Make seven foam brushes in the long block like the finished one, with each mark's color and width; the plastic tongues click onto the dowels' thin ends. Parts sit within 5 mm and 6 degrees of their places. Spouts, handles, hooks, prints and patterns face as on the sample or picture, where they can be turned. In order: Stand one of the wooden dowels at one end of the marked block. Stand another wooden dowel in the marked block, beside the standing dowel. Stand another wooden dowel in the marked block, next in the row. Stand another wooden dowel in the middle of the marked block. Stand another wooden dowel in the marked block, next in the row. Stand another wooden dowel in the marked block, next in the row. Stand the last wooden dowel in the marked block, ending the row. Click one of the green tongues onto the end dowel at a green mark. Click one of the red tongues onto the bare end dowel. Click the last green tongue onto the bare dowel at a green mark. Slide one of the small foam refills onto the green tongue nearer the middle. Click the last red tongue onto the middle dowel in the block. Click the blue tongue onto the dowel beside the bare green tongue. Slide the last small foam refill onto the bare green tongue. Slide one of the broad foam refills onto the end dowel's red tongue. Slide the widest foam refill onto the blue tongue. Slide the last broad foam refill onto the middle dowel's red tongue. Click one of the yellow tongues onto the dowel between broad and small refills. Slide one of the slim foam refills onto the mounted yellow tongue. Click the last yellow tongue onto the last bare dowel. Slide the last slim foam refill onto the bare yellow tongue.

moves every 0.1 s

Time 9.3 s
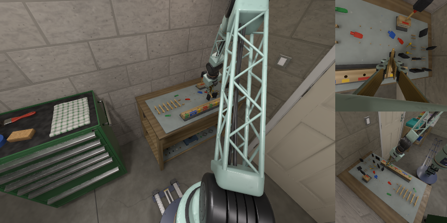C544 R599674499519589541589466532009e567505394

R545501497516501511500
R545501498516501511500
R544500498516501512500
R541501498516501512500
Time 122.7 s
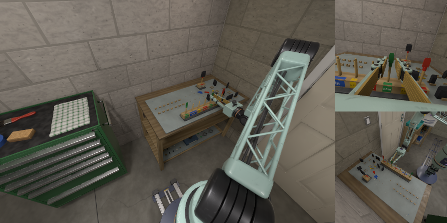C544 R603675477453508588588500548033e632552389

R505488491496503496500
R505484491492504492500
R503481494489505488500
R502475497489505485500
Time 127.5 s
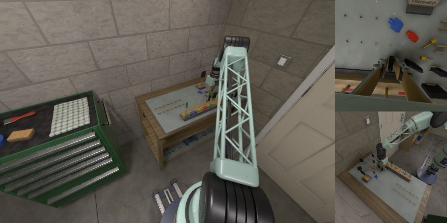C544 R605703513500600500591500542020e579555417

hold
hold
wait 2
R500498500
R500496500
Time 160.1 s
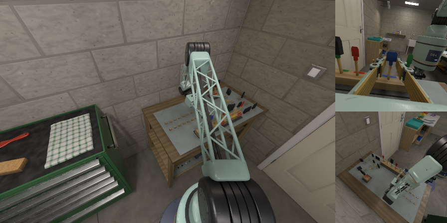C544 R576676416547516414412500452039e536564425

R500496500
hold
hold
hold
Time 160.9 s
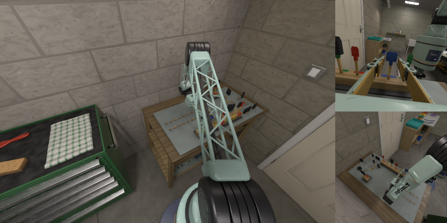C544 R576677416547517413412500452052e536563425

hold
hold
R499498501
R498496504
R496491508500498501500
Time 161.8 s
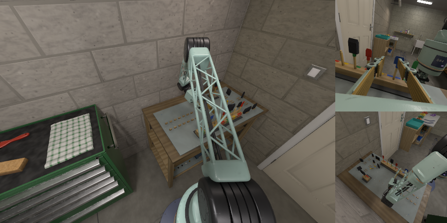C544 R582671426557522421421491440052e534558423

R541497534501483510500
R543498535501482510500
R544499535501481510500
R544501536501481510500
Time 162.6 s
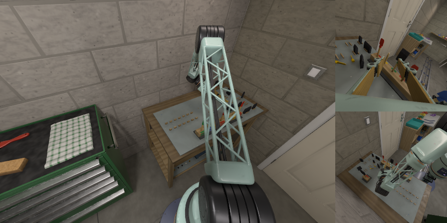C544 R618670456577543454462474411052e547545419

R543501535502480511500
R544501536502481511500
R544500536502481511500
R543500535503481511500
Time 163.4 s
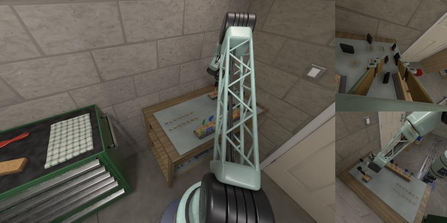C544 R655671486573568493517471406052e571532410

R544501535503481511500
R544504535503482511500
R543506534503482511500
R541508533503482510500
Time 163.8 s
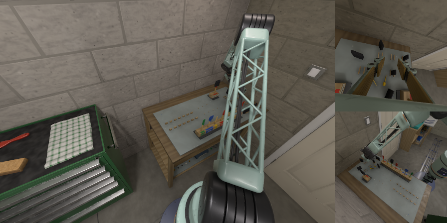C544 R673673500561579509543477413052e587533405

R539509531503483510500
R536509529503484509500
R534510526503486508500
R532510525504487507500
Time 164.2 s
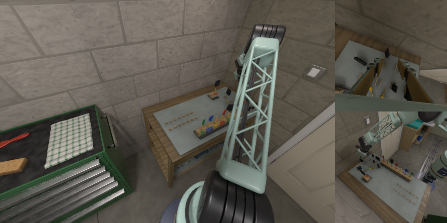C544 R687676512547586520562484423052e602542403

R531512524504486507500
R530512523503486508500
R524513518503486508500
R515517511503485509500
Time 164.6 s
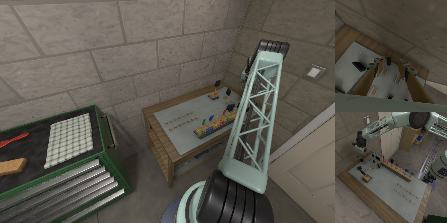C544 R697682520532590529577493436052e614556402

R507515505503487508500
R503511502503491506500
R499507501502494503500
hold
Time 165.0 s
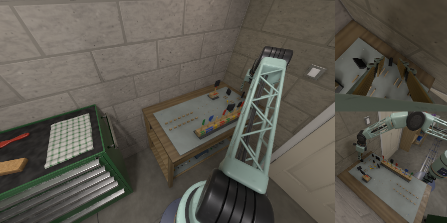C544 R698686521522592534584500446052e621563400

hold
hold
hold
hold
R501508500500501500479
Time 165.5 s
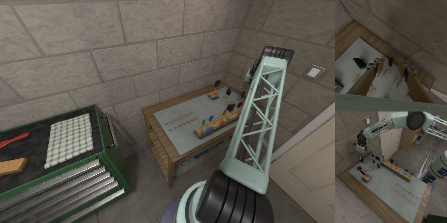C544 R698686521522591534584500446052e622562400

R501517500
R500529500501501500500
R500533500501502500500
R500529500
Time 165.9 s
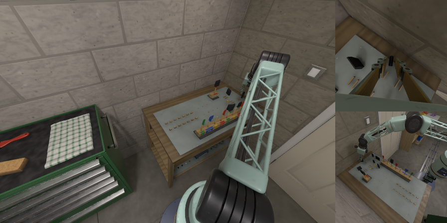C544 R699696521522591534583500444031e622569401

R500521500
R500512499
R500506500
R500503500
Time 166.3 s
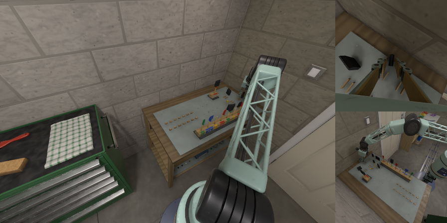C544 R699702521523591534583500444031e623574402

hold
hold
hold
R500500500500500500469
hold
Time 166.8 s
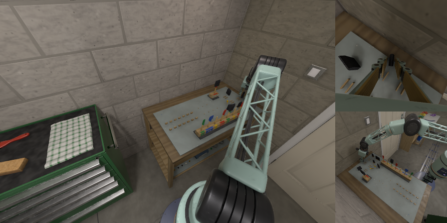C544 R699702521523591534583500444031e623574402

hold
hold
hold
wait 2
R500498500
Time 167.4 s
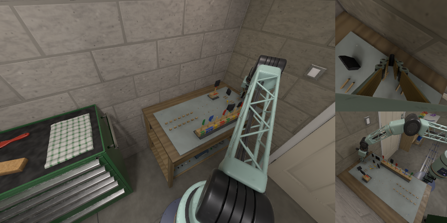C544 R699702521523591534583500444016e623574402

R500494500
R500488499500498500500
R498482498500495500500
R488476489500489500500
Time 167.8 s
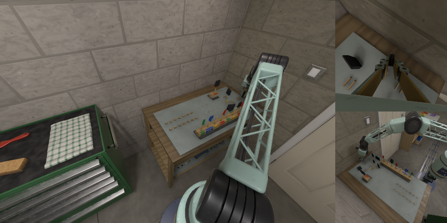C544 R698698520522591536585500447016e623569401

R476473479499483501500
R468471472499481501500
R466473470498480502500
R465474470498480502500
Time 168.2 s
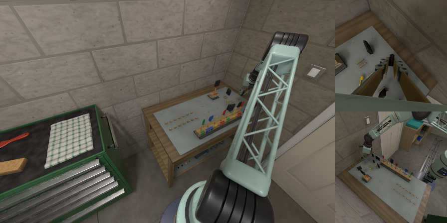C544 R688688512516590540594498467016e621544394

R465473470498480503500
R464473470497480503500
R464473470497480503500
R465474471498480503500
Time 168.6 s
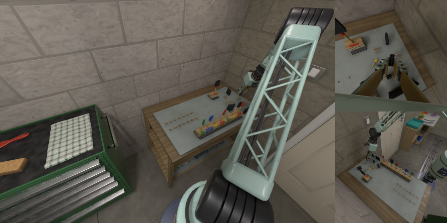C544 R672675497503590542600498498016e618524385

R465474470498479502500
R465473470498479502500
R464473470498480502500
R465474470498480502500
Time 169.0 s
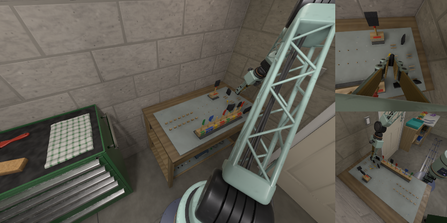C544 R657664484491591541596497526016e614509377

R464475470498479502500
R464477470498479503500
R463480470498479503500
R463484469498479502500
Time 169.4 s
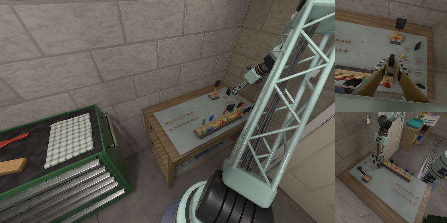C544 R642654471480591536585498553016e609497369

R462487468498479502500
R461491467498480502500
R460494466498480502500
R459498465498479501500
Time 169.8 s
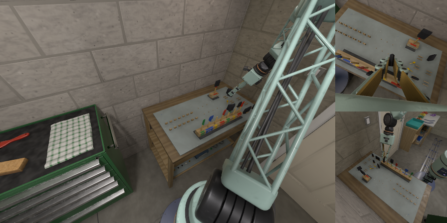C544 R626650457471591529567498574016e604489364

R460500465497479501500
R460500465497480501500
R459500465498479502500
R459500465498479502500
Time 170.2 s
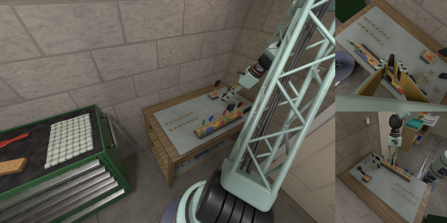C544 R611649444465592520546498589016e597483361

R460500465498480501500
R460500465498480501500
R459500465498480501500
R460501465498479501500
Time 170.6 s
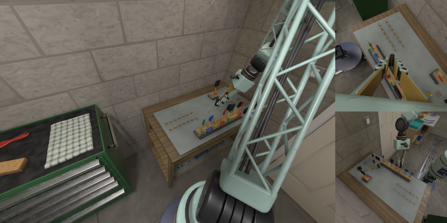C544 R592649427461592508515498599016e589478358

R460501465498479501500
R461501466498480501500
R462501467498480501500
R464503468498480501500
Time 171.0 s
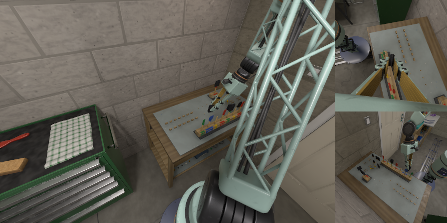C544 R575650412461592496486498599016e581474357

R467505472498480501500
R478510481498480501500
R490513491498482501500
R497513498498487501500
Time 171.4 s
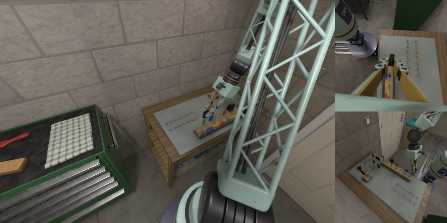C544 R566653403463592484459500591016e574474361

R499508500499492501500
R500504500500496500500
hold
hold
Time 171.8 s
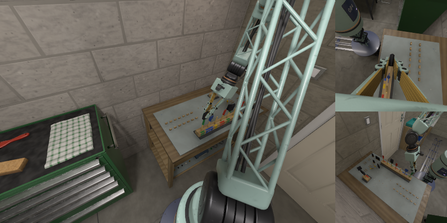C544 R566656403464591480452500588016e575477364

hold
hold
R500503500
R500505500
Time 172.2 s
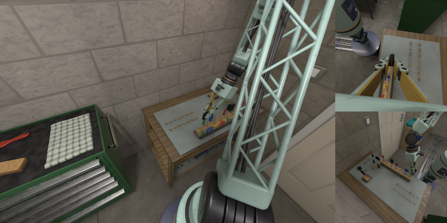C544 R566656404464591480452500588016e575477364

R500508500
R500509499
R500514500
R500517500
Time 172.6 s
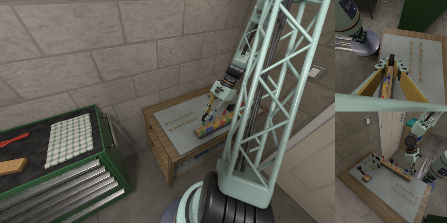C544 R565661403464591480453500588016e576480367

R500519500
R500518500
R500517500
R500513500
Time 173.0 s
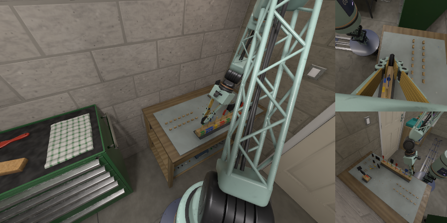C544 R565668403463591480452500588016e578485372

hold
hold
R499503500
R499500500
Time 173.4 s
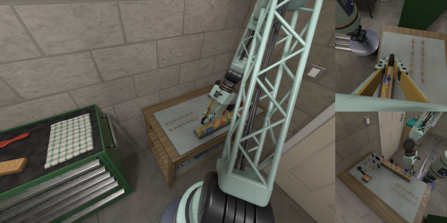C544 R565668404464591480453500588016e578485372

hold
R500500499
hold
hold
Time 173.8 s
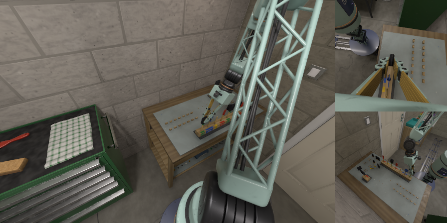C544 R565668403464591480453500588016e577484372

R500500501500500500515
hold
hold
hold
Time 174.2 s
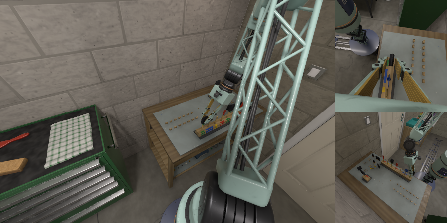C544 R565668403464591480453500588031e577484372

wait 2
R500499500
R500492500
R500483500
R501471501
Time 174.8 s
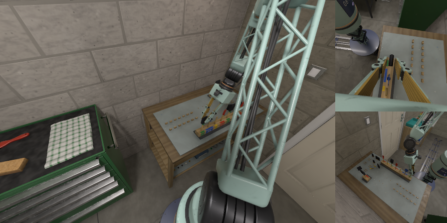C544 R565664403464591481453500588031e577482369

R504464503500501499500
R513470511500502498500
R523483520501503497500
R535495531501504496500
